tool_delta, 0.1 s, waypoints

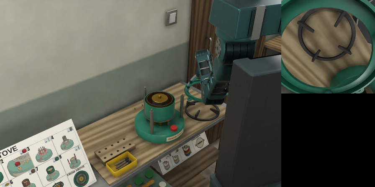R 322 847 1350, 0 100 0, -50 0 -87, 148, tips 0 -97 145, 80 46 148, -78 45 149. Base. Camera 1008, -2 54 84, 100 3 0

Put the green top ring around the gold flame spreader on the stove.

R490514451500500491500t500480486i517509488m482510488 B500500500
